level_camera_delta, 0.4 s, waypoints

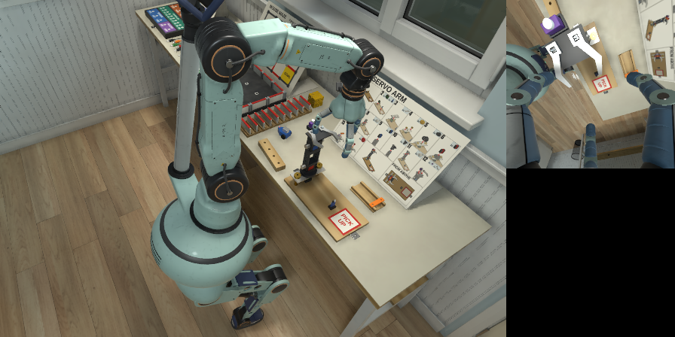R 263 691 736, -3 100 -2, 91 2 -41, 119, tips 0 -68 147, 58 33 147, -59 34 147. Base. Camera 1734, 1 75 66, 100 -2 0

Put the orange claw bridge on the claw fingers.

R590530480502476499473t500510500i487492500m513492500 B499500500
